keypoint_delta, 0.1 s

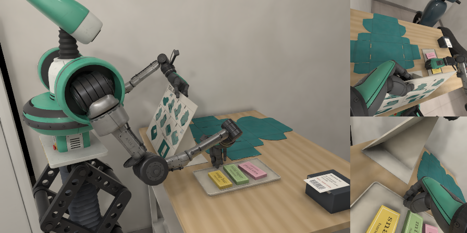R 138 605 1043, 0 100 0, -29 0 96, 0, tips 15 37 124, 21 51 126, 4 52 125, -12 51 122, -27 52 109. L 3 378 1288, -12 55 -83, -84 -50 -22, 4, tips 15 -36 125, 21 -53 126, 4 -55 126, -12 -56 122, -28 -57 109. Base. Camera 624, -2 35 94, 100 5 0

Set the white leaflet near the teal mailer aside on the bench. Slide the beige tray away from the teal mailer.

R500500500t504530485i499486492m500495496r500498500l500498500 L500503500504499500497495498t500498499i500503500m500501499r500506500l501505500 B500500500
